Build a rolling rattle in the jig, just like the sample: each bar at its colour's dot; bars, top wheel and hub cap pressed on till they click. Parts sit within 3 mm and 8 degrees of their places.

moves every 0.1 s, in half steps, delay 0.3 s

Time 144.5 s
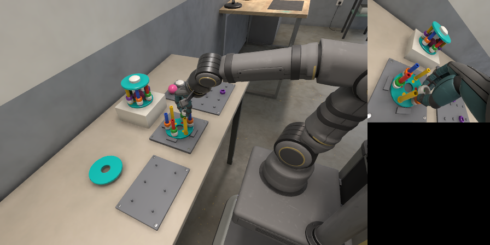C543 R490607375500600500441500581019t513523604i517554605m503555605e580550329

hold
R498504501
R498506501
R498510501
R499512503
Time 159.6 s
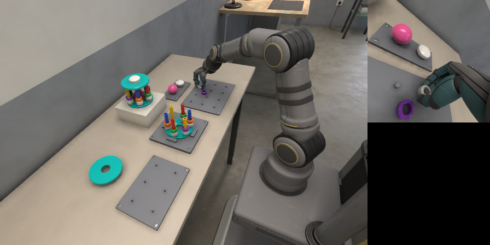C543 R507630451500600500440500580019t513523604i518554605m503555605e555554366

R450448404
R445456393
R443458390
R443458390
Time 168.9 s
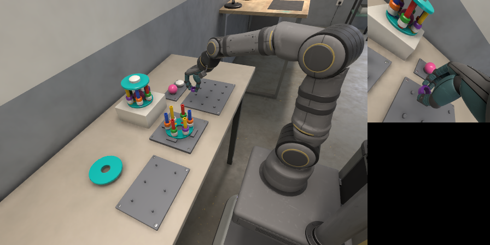C543 R497613420500600500425500567019t513524605i518554605m504556605e567548347

R431486406500520500500
R446508428500516500500
R467520456498510501500
R484516479
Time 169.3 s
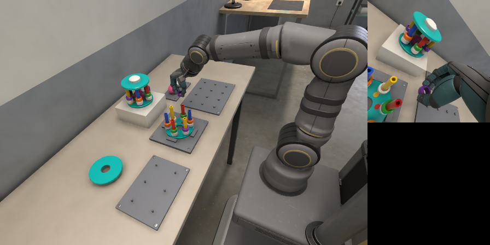C543 R484606401500600500434500575019t513524605i518554605m504556605e569547343

hold
R497502499
R498500501500500500500
hold
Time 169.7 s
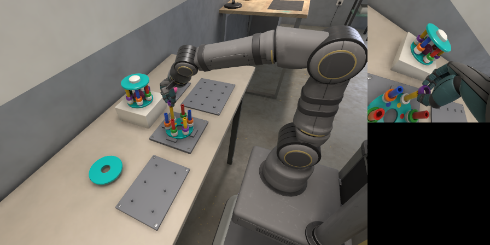C543 R477607391500600500440500580019t513524605i518554605m504556605e566547343

hold
R501502502
R501506502
R501510502
R501514502
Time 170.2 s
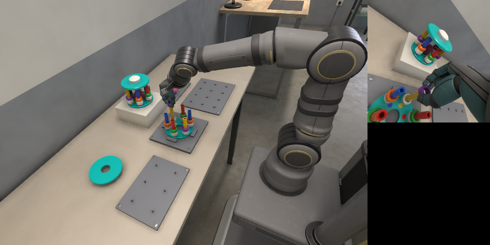C543 R477608391500600500440500580019t513524605i518554605m504556605e566547343

R501520502
R501528502
R501542502
R498554501
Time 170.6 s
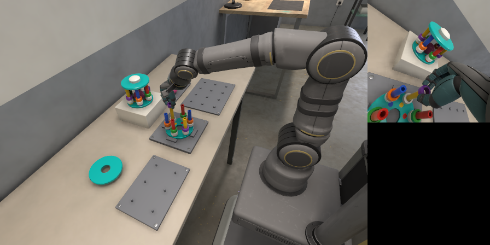C543 R477610391500600500440500580019t513524605i518554605m504556605e566547343

R498558501
R501552502
R501534502
Rt501507498i499496499
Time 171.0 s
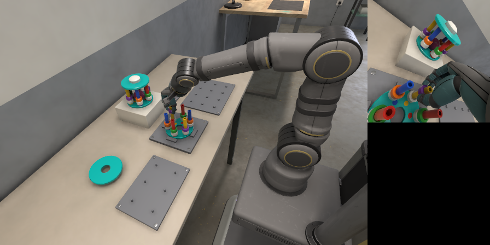C543 R477617391500600500440500580019t513524605i518554605m504556605e565548344

R500506500
hold
hold
hold
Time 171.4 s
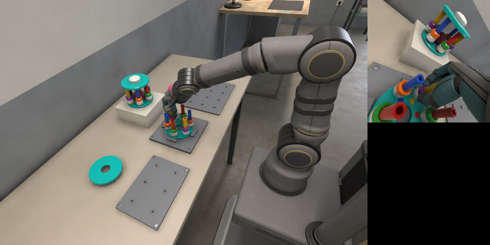C543 R477623391500600500440500580019t513524604i518554605m504556605e563548345

R499500503t500503499i500498499m500499499
R499502503t499500500i501500500m500499500
Rt500499500i500501500m500501500
R501496502t500499500i500502500m500502500
R501472502t500498500i499503500m500503500
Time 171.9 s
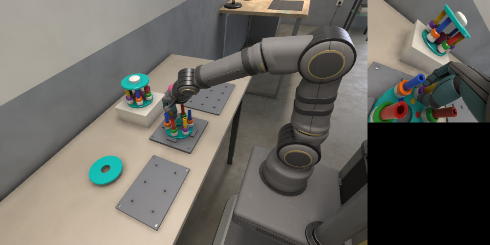C543 R477623391500600500440500580019t513524604i518554605m504556605e563548345

R501444502t500497500i500503500m500503500
R498410501t500495500i500506500m500504500
R498386501
R498370501
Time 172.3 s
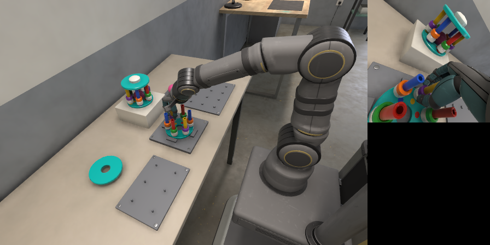C543 R477622391500600500440500580023t513522604i518556605m504558605e563548344

R501366502t500498500i500502500m500501500
R499372507500502500500t500493500i500506500m500507500
R499386518500506500500t500488500i500511500m500511500
R496424554500510500500m500510500
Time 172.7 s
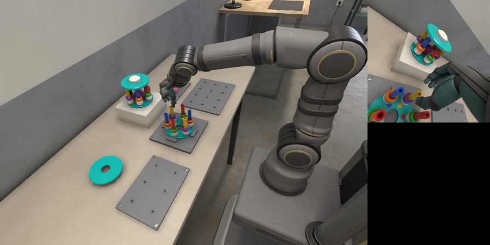C543 R477604391500600500440500580032t513517604i518562605m504562605e567547343

R496462594499514498500
R494490623500516500500
R495502634500516500500
R496506636503516501500
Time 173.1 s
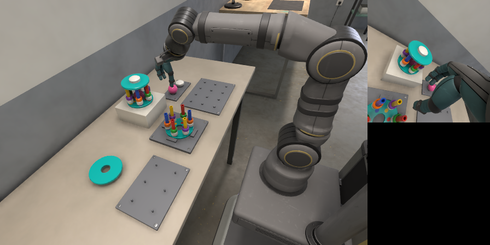C543 R477584394500600500442500582050t513508605i518571606m504571605e565548344

R496512636502516499500
R497530629502516499500
R497552615501518502500
R497582591501518502500e469526547
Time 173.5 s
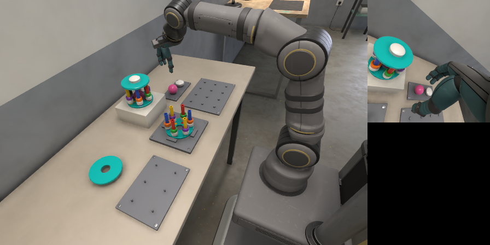C543 R475583416500600500450501587055t513505604i518573605m504573605e554550351

R498606569501518502500
R499620551502516499500
R500618539503514501500
R501600526
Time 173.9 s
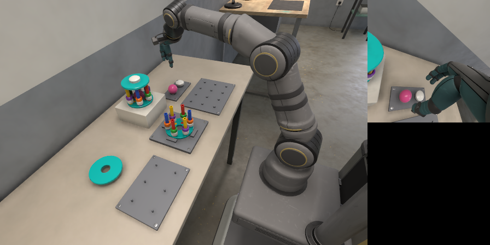C543 R475591436500600500460500591055t513505604i518573605m504573605e545555361

R500578515501504502500
R501548506
R499522503
hold
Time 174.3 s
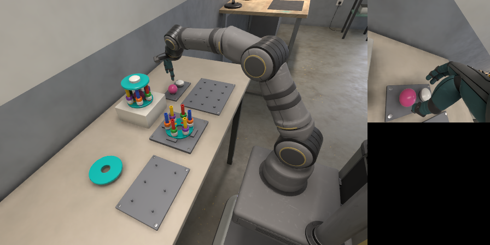C543 R474611443500600500467500594055t513505604i518573605m504573605e541558365

hold
hold
R500520500
R500538500t500503500i500498500m500498500
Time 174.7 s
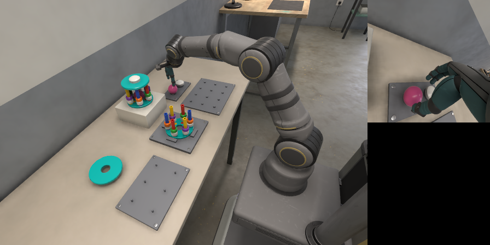C543 R474617444500600500468500595055t513505604i518573605m504573605e540559365

R500548500t500505500m500499500
R500542500t500503500m500498500
R500528500t500507500i500494500m500493500
R500516500t500510500i500488500m500488500
Rt500504500i500498500m500499500
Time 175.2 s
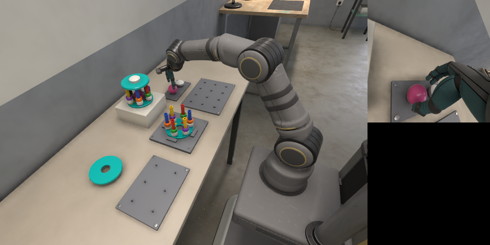C543 R474622444500600500468500595052t513507604i518572605m504572605e540560366

Ri500499500m500499500
Rt500501500i500498500m500499500
Rt500506499i500494499m500495499
Ri500494499
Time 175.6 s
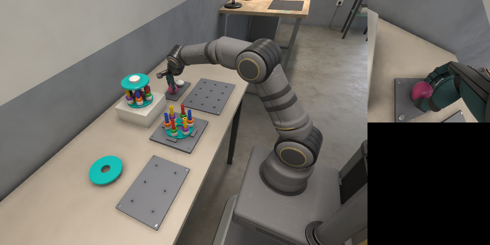C543 R474626444500600500468500595039t513514605i518565606m503566605e539560366

Rt500507499
R500488500
R500464500502502499500
R500434496503502501500
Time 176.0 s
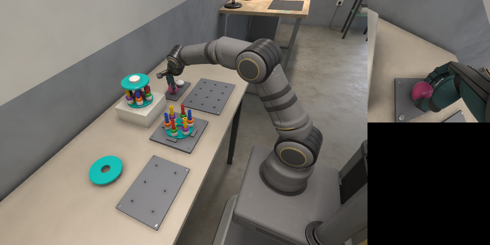C543 R474626444500600500468500595037t513514604i518563605m503564605e539560366

R502406486504504500500
R505388476505504502500
R504378470507504501500
R503376468507504501500
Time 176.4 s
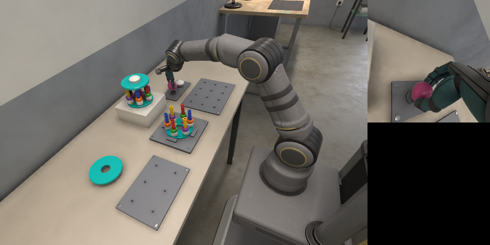C543 R474619444500600501469499595037t513514604i518563605m503564605e540560365

R503376468507506501500
R504380461507506501500
R507388448508506503500
R510412425508504503500
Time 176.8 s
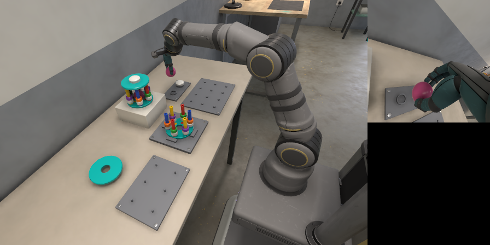C543 R475598439499600506471494596037t513514604i518563605m503564605e544556360

R513446402507504501500
R515476383507506501500
R516492376507506501500
R517504374507506501500
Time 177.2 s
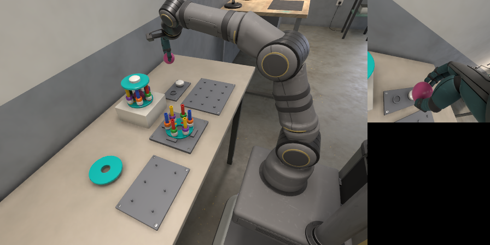C543 R476580429497599510474489596037t513514604i518563605m503564605e548553355

R518514375507504501500
R515534383507504501500
R514560395506506499500
R512582409506506499500
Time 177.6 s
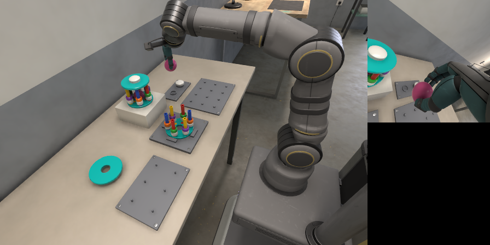C543 R479579408496599515478484596037t513514604i518563605m503564605e559548346

R511594418506506499500
R510590434505504502500t502507500
R506580455503502501500
R503558477
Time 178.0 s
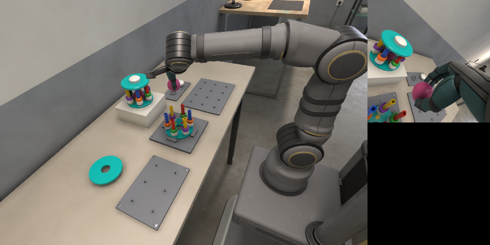C543 R482589390496598520481480596037t513514604i518563605m503564605e568547342

R502532490t500506499
Rt500505499i499497500m500498500
R500502500
hold
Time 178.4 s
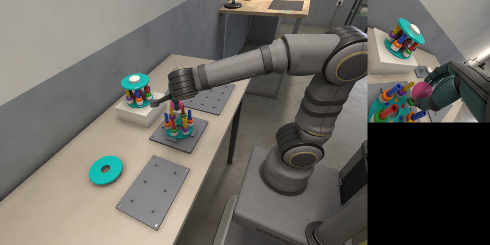C543 R483602383496597522482477596037t514514605i518563605m503564605e569547341

hold
hold
hold
R499500503
Rt499505499
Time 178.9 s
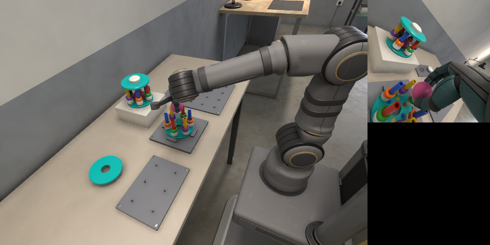C543 R483603382496597522482478596037t514514605i517564605m503564605e569547341

R500500504
hold
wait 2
R498508496
R497522493502500499500
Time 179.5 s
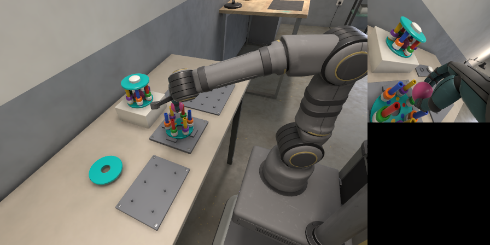C543 R483603383496598522482478596037t513514604i517563605m503564605e569547341

R496544495
R497562499
R500572500
R501574502
R501564502
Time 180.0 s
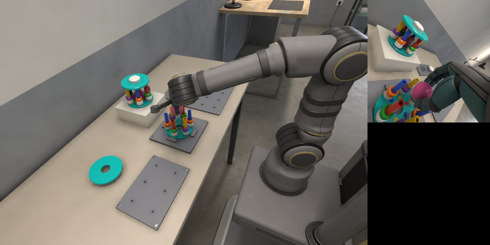C543 R483606382496597523482477596037t513514604i517563605m503564605e568547341

R501552502
R500536500
R500526500
R498514501498500501500
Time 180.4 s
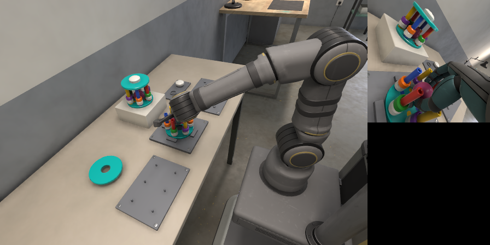C543 R483618382496597523482477596037t513514604i517563605m503564605e564547342

hold
hold
R501500502
hold
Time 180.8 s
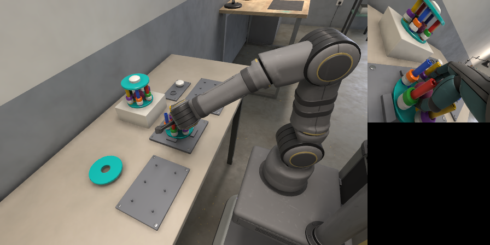C543 R483624381496597523482477596037t513514604i517563605m503564605e561548342

hold
hold
Rt500503500i500498500
Rt500501500i500499500m500499500
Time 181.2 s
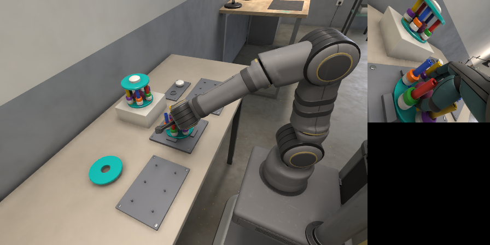C543 R483624382496597522482477596037t513514604i517563605m503564605e561548342

Rt500499500i500501500m500501500
Rt500499500i500501500m500502500
Rt500498500i500502500m500502500
Rt500497500i500503500m500503500
Rt500497500i500503500m500503500
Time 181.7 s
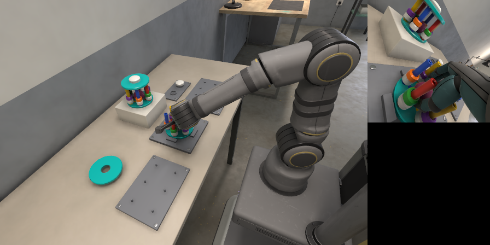C543 R483624382496597522482477596039t512513604i517564606m503565606e561548342

Rt500498500i500503500
hold
Ri500503500
R499494503
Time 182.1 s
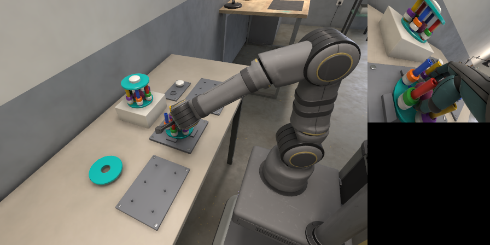C543 R483624382496597522482477596045t512510604i517567606m503568606e561548342

R499472503
R499444503i500503500
R500416504496500500500i500504500
R503402507490500498500i500500499
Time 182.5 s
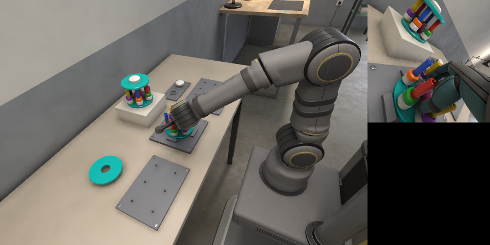C543 R483623381496597522482478596046t512510604i517567606m503569605e561548342

R503406512480500496500i500499500
R504422514476500495500
R502452510480500496500
hold
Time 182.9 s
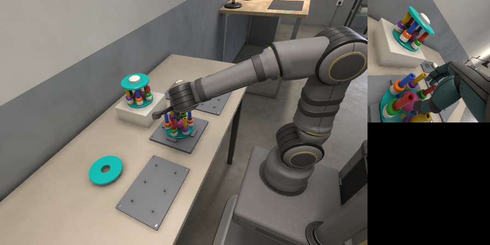C543 R483609382497598519482481596047t512510604i517570605m503569605e566547342

hold
R499498503
hold
hold
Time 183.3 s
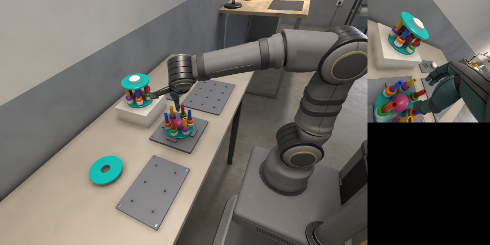C543 R483602383499600509482491598047t512510604i517569606m503569605e568547342

Rt500499501i501502500
Rt500489500i501513498m500507499
Rt500474496i500527492m500521496
Rt499467490i500533488m500531492
Rt500469485i500529486m500534487
R501500502t500481487
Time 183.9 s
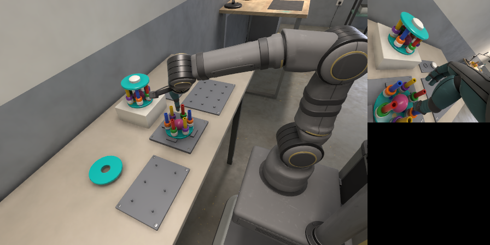C543 R483601383499600509482491598051t512507605i518572605m503570605e568547342

Rt501491492m500513492
Rt501497496
hold
R495488498500496500500t500501501i500499501m500499501
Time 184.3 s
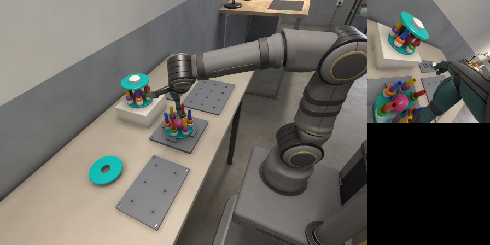C543 R483601383499600509482491598081t512472593i518608592m503606594e568547342

R485468491500488500500t500503502i500497502m500497501
R472440482497480499500t500501501i500499500m500499500
R459418472497474499500t500503502i500497502m500499501
R446420463497468499500t500501501i500499501m500499502
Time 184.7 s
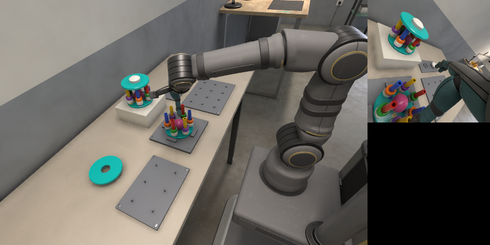C543 R483601383499600509481491598081t513469589i518610590m503611591e568547342

R436444456497464499500m500500501
R427482450497462497500t500503503i500498502m500498501
R418520445497464497500t500499500i499500500m500499500
R412546441497464499500i500501500
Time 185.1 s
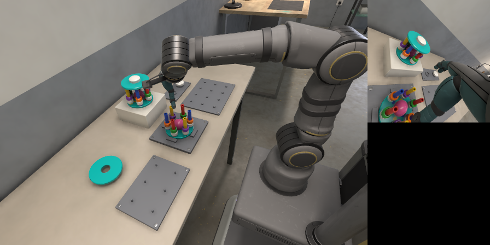C543 R477589379498600508468492594081t513472591i518607592m503609592e567547342

R410560437497464499500i500501499
R411564439496464500500t500499499
R411564439496462500500
R410566437496462500500
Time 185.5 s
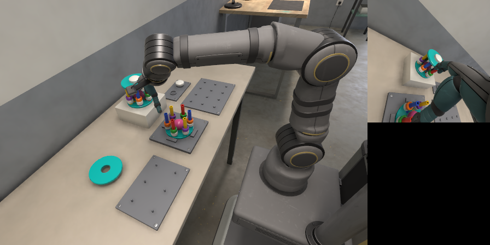C543 R464590369499600506448495585081t513472592i517607593m503607593e559548342

R412566437497462499500
R411566439497462499500
R411564439496462500500
R414566440496464500500
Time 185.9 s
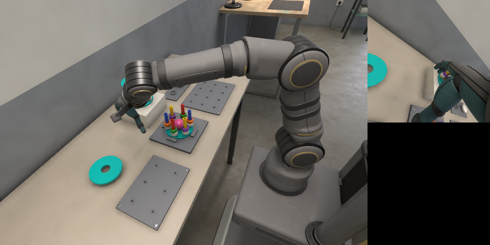C543 R449601358499600503431497572081t513471592i518607592m503607593e548551342

R417568443496464500500
R433566454497470499500
R454562470498480501500
R478548486
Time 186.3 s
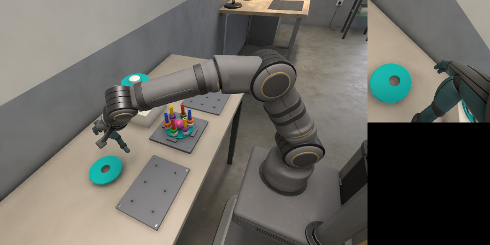C543 R434612347500600502416499555081t513471592i518607592m503607593e535557342

R491528495
hold
hold
hold
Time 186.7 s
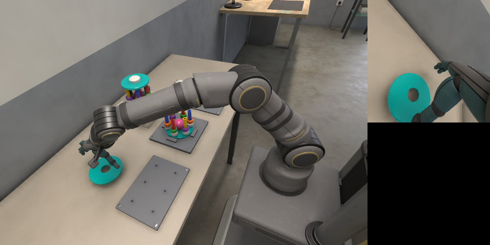C543 R425623340501600501410500543081t513471592i518607592m503607593e526564342

hold
R501520502
R503540501t500502502i500498502m500498502
R503550501t500502501i500499500m501500500
R503544501t500505503i500497502m500499501
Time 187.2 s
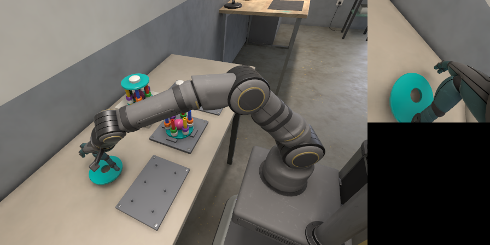C543 R424624340500600501410500543081t513471592i518607592m503607593e526564342

R501530502t500504503i500496503m500496503
Rt500508505i500491507m500490507
R501506502t500509506i500490507m500489508
Rt500508505i500489507m500489507
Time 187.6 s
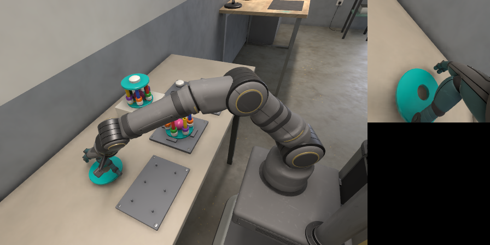C543 R424631340500600501410500543081t513473593i518605593m504607594e525565342

Rt500501502i500491506m500492505
Rt500497498i500498501m500501499
Rt500502500i500497500m500501498
Rt500509502i500496500m500501497
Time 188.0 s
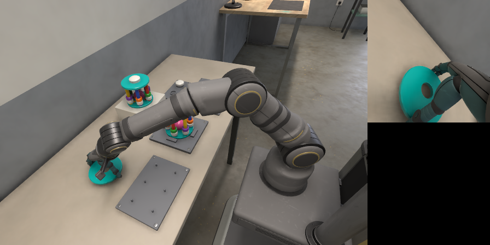C543 R424633340500600501410500543081t513480598i518597600m503597601e524566341

R501488502m500498500
R502464504498498501500t500510504i499491504m500494503
R515440513498492501500i499489505m500492503
R537430529500488500500t499507503
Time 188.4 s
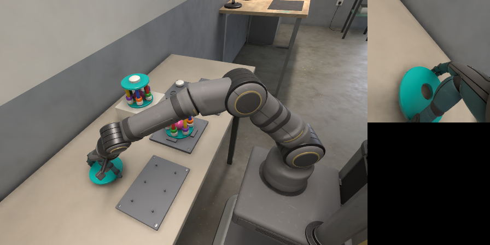C543 R424633340500600501410500543081t513480598i518596600m503597601e524566341

R563430546500482500500i499491503m501494501
R581436558499480498500t499509503m501495501
R591440564499480498500
R594444567499480498500
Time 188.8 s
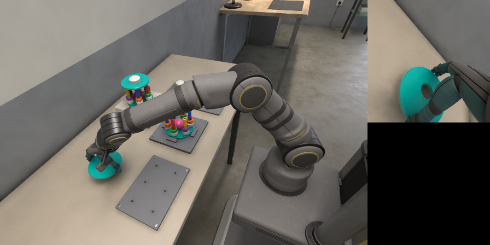C543 R427626342500600500408500540081t514481599i518595601m503595602e528562343

R594446567500480500500
R595446569500480500500
R598452570499480498500
R598460572499480498500
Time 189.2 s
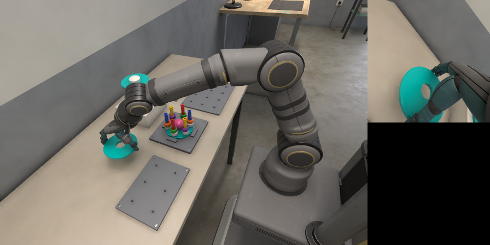C543 R441615352500600500404500528081t513482599i518595601m503595602e544553347

R601472573499480498500
R601480573499480498500
R602486575499480498500
R602488575499480498500
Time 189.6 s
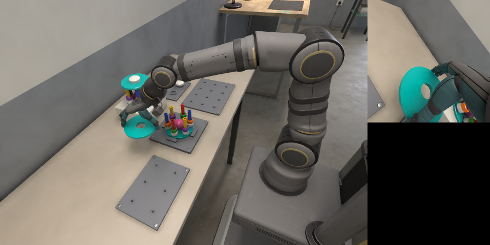C543 R457607364500600500401500517081t513482599i518595601m503596602e559548345

R589500565500482500500
R566516549500486500500
R540524530
hold
